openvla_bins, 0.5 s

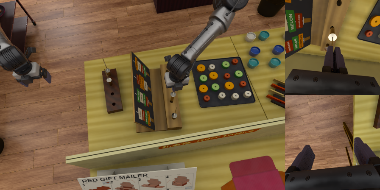R -477 -66 893, 5 41 91, 99 -16 1, 94. L 149 -38 907, 5 41 91, 99 -16 1, 4. Base. Camera 1047, -5 -41 -91

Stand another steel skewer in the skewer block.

128 128 128 128 128 128 255 127 135 143 128 128 128 0 128 128 128
